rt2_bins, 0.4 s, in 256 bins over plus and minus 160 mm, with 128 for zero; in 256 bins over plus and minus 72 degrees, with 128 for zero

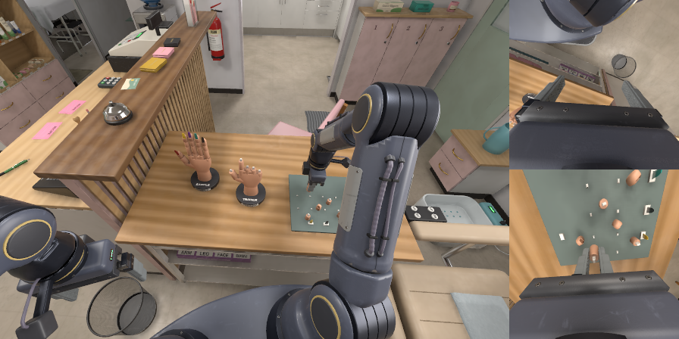R 455 -356 81, 0 0 -100, -93 37 0, 17. L 221 213 292, 0 0 -100, 0 100 0, 110. Camera 47 -22 738, 63 -18 -76, -27 -96 0

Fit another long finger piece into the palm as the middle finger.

0 150 187 193 128 128 129 255 128 128 128 128 128 128 0
